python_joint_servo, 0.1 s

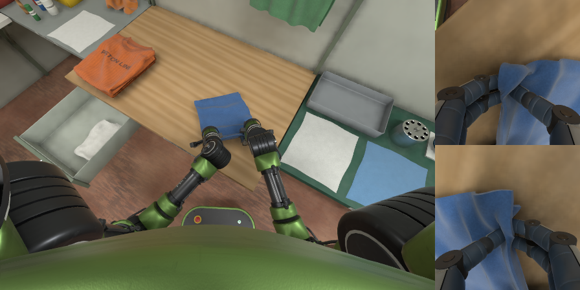R joints -19 -14 117 -12 -47 -160, 484 -98 824, 29 11 -95, -95 -7 -29, 3, tips 0 -10 143, 12 9 144, -12 10 145. L joints -41 -11 114 -48 -70 -116, 446 43 825, 31 1 -95, 90 31 30, 3, tips 0 10 143, 12 -10 145, -12 -10 145. Torso joints 608. Base. Head 3 66. Camera 92 3 1590, 41 2 -91, 5 -100 0
right.servo_j([-0.332, -0.246, 2.043, -0.207, -0.813, -2.801])
right.gripper.move(0.003)
right.move_thumb(0.000, -0.010, 0.143)
right.move_index(0.012, 0.009, 0.144)
right.move_middle(-0.012, 0.010, 0.145)
left.servo_j([-0.717, -0.191, 1.996, -0.830, -1.223, -2.024])
left.gripper.move(0.003)
left.move_thumb(0.000, 0.010, 0.143)
left.move_index(0.012, -0.010, 0.145)
left.move_middle(-0.012, -0.010, 0.145)
torso.move(0.608)
base.move(0.000, 0.000, 0.000)
head.move(0.051, 1.151)

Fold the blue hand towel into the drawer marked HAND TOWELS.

right.servo_j([-0.326, -0.208, 2.074, -0.178, -0.908, -2.830])
right.gripper.move(0.000)
right.move_thumb(0.000, 0.002, 0.137)
right.move_index(0.012, 0.000, 0.141)
right.move_middle(-0.012, 0.000, 0.141)
left.servo_j([-0.687, -0.165, 2.035, -0.774, -1.263, -2.100])
left.gripper.move(0.000)
left.move_thumb(0.000, -0.003, 0.137)
left.move_index(0.012, -0.001, 0.141)
left.move_middle(-0.012, 0.000, 0.141)
